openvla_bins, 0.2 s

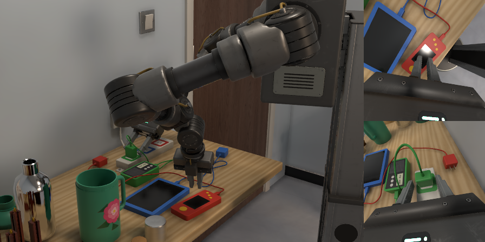R -173 102 1813, -50 77 -41, -80 -22 56, 56. L 42 188 1513, 8 77 64, 97 9 -23, 14. Base. Camera 811, 0 -93 -36

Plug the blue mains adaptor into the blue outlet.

134 112 130 128 128 128 130 128 128 128 128 128 128 33 128 128 128
